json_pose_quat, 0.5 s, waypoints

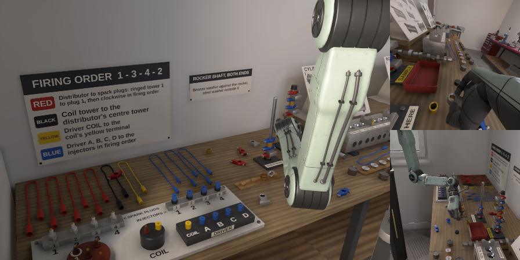R 267 -501 845, 23 -26 -94, -74 -67 0, 8, tips 22 36 128, 24 75 130, 8 51 82, -13 49 73. Base. Camera -68 649 1501, 55 -72 -41, -79 -61 2
{"arm": {"position": [0.267, -0.501, 0.845], "rotation": [0.072, 0.899, -0.401, 0.161], "gripper": 0.008, "thumb": [0.022, 0.036, 0.128], "index": [0.024, 0.075, 0.130], "middle": [0.008, 0.051, 0.082], "ring": [-0.013, 0.049, 0.073]}, "base": [0.000, 0.000, 0.000]}

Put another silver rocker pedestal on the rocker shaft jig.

{"arm": {"position": [0.311, -0.508, 0.955], "rotation": [0.062, 0.926, -0.334, 0.167], "gripper": 0.000, "thumb": [0.023, 0.041, 0.126], "index": [0.025, 0.067, 0.127], "middle": [0.008, 0.053, 0.077], "ring": [-0.013, 0.050, 0.068]}}
